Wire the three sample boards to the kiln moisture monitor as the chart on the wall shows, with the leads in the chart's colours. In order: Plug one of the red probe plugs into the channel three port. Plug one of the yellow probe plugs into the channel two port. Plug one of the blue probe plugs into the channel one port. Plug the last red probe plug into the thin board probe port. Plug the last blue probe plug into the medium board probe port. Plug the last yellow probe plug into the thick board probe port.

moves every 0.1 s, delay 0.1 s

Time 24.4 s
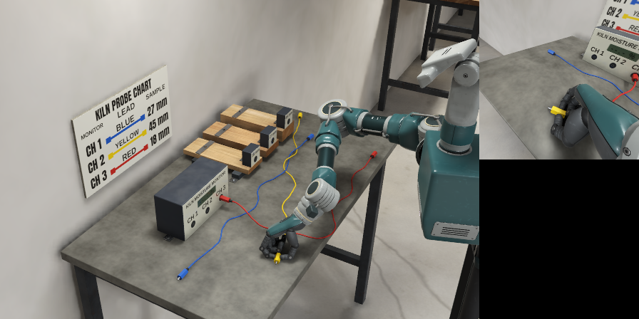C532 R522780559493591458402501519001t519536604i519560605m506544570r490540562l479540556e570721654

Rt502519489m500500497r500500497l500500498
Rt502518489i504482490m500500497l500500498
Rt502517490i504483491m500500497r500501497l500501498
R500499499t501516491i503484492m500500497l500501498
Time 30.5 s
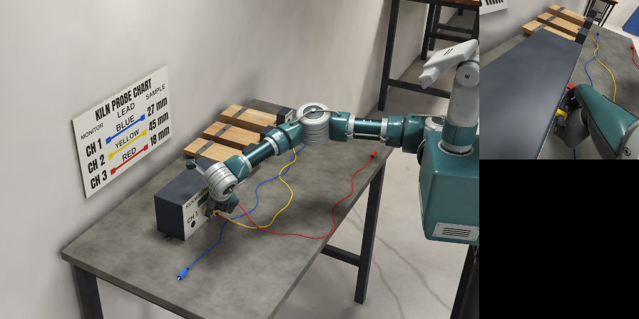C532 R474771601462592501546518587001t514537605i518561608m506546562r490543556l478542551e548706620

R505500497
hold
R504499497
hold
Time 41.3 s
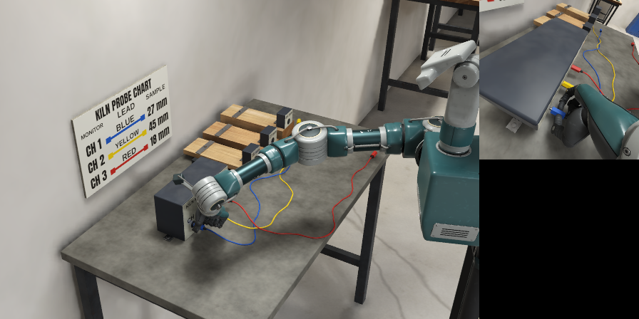C532 R467772584463593499543518589002t518536606i520561608m506545564r490543557l478542552e545710601

R494497503t504521486i504478484
R493497503t504522485
R493497503
R493497503
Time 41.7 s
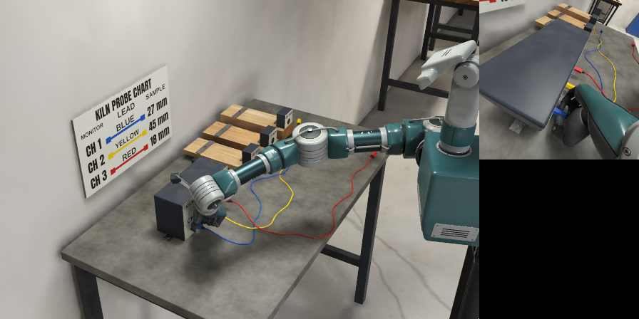C532 R465771585463593499543518589001t518537606i518561608m506545563r490543556l478542551e545710599

R491497504
R489496504
R490496504501499502500
R491497504
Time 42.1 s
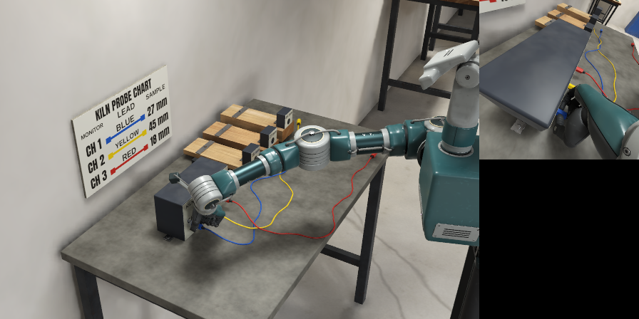C532 R465771585463593499543518588000t515538605i518562608m506545563r490543556l478542551e545711596

hold
hold
R497497502
R502497501
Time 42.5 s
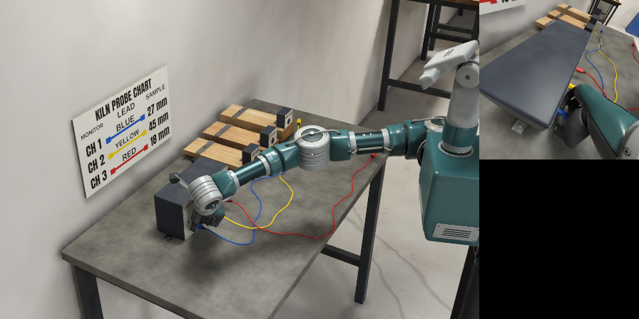C532 R464771585463593500543518588000t515538605i518562608m506545563r490543556l478542551e545711596

R504497500
R505497499500499500500
R505497499
hold
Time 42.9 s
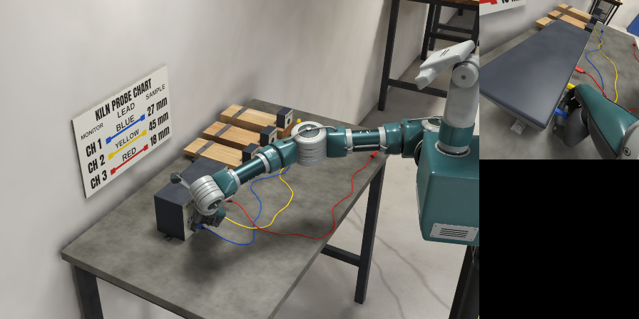C532 R465771585462592500542518589001t516537606i518561608m506545563r490543556l478542551e545710600

hold
Rt503517489i504482489
Rt501506497i501493497
Rt500499500i500501500
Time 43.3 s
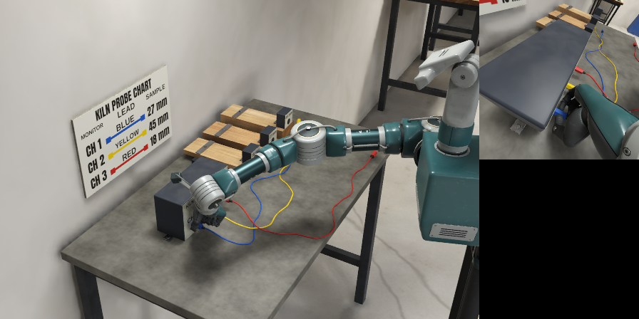C532 R465771585462593499542518589001t517537606i518560609m506545563r490543556l478542551e545710601

Ri500502500
Rt500498500i500503500
Rt500498500i500503500
Rt500494500i500505499m500500502r500499501l500499501
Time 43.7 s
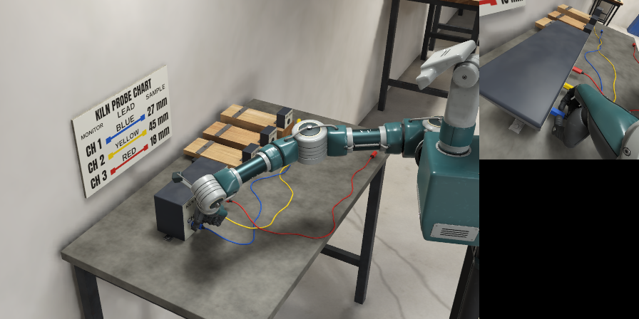C532 R466771585462593499542518589004t517535607i518563609m506545563r490543556l478542551e545710601

Rt500494500i499503499m500499506r500498504
Rm500498507r500499503l501498505
Rm500499507r500499507l501499504
R502499499t500497500i500502500m500500505
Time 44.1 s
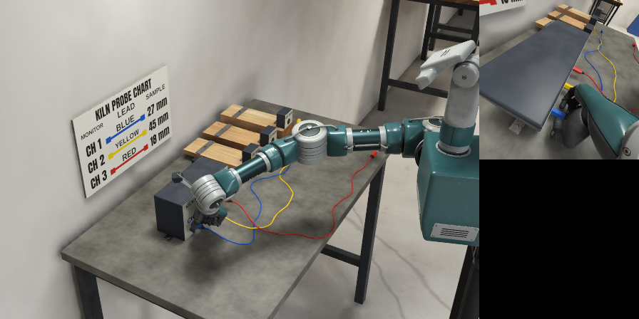C532 R466771585462593499542518589011t517529607i517566608m506543570r490541560l478540554e545710601

R505493498t500497500l500500502
R509486498r500500502
R515484495m500500501l500500502
R521484492500501500500r500500501
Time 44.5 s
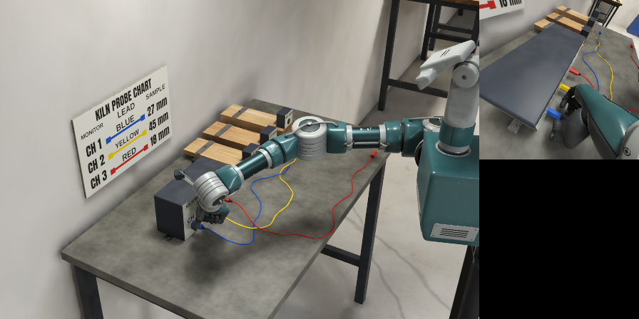C532 R468767584462592499542518589015t517526607i517568608m506543573r490540565l478540557e545708604

R527483488500504501500l500500502
R531481484499508503500
R527482485499515507500
R520484488499522510500
